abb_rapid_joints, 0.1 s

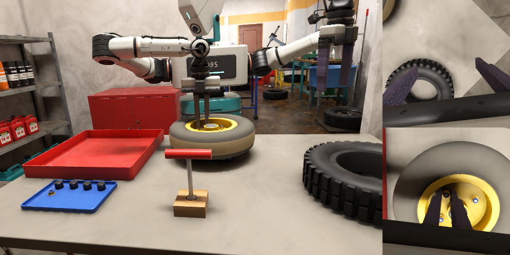R joints 110 28 -94 120 107 -86 102, 334 -71 947, 0 0 -100, 20 98 0, 18. L joints 123 52 -98 87 -71 108 -111, 463 316 1078, 0 1 -100, -53 85 0, 128. Torso joints 303. Base. Camera 1179 -169 1197, -95 6 -29, 8 99 -6
T_ROB_R: MoveAbsJ [109.7,28.1,-94.3,119.8,107.5,-86.1,101.8], vmax, fine, tool0;
T_ROB_R: g_MoveTo 18.1;
T_ROB_L: MoveAbsJ [122.6,51.7,-98.2,87.4,-70.6,108.4,-110.9], vmax, fine, tool0;
T_ROB_L: g_MoveTo 128.0;
Set_torso [302.6];
Set_base [0.0,0.0,0.0];

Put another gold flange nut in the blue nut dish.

T_ROB_R: MoveAbsJ [109.7,28.0,-94.3,119.6,107.4,-86.1,101.7], vmax, fine, tool0;
T_ROB_R: g_MoveTo 8.1;
Set_base [-0.1,0.0,0.0];
